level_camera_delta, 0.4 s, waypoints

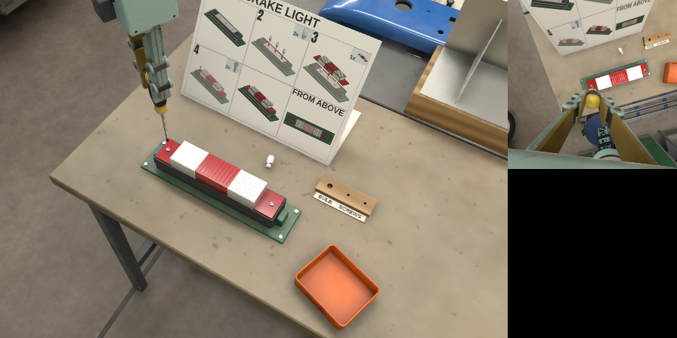R -161 618 594, 1 100 1, 57 0 -82, 30. Camera 890, 2 83 55, 100 -3 0

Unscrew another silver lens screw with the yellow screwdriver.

R525498487500575501492
